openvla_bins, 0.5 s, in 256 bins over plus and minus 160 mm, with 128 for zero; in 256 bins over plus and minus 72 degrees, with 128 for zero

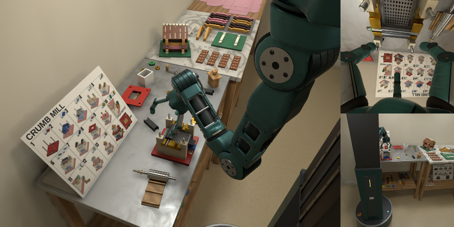R -10 18 957, -42 58 70, -64 36 -68, 106, tips 0 -62 152, 55 32 152, -51 29 152. Base. Camera 1700, 0 -72 -69

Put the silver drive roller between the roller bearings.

123 134 99 127 109 101 176 128 128 128 127 128 128 128 128 128 128 128 128
